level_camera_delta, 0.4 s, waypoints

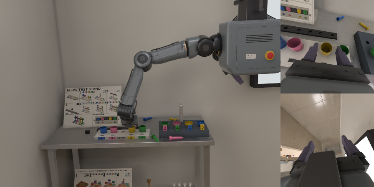R 607 296 1666, 57 81 -10, 16 0 99, 94. L -84 525 1607, 6 54 84, 100 1 -7, 59. Camera 606, -1 20 98, 100 5 0

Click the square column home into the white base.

R500500500 L627448549456499503493
